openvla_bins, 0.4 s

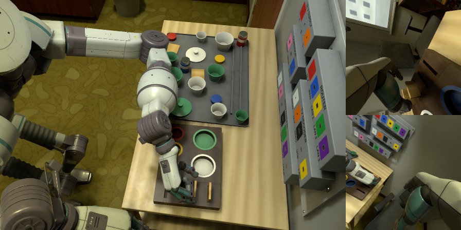R -131 277 701, 1 54 84, 99 10 -7, 119, tips 21 -14 152, 30 130 154, 6 130 155. L 66 240 998, 69 46 56, 12 -83 54, 45, tips 21 -13 153, 21 -103 155, 8 -55 93. Base. Camera 1060, -1 -54 -84

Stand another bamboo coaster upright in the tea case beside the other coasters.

128 128 128 128 128 128 255 128 128 128 128 128 128 128 128 128 128 127 126 128 128 128 96 128 128 128 128 128 128 128 128 128 128 128 128
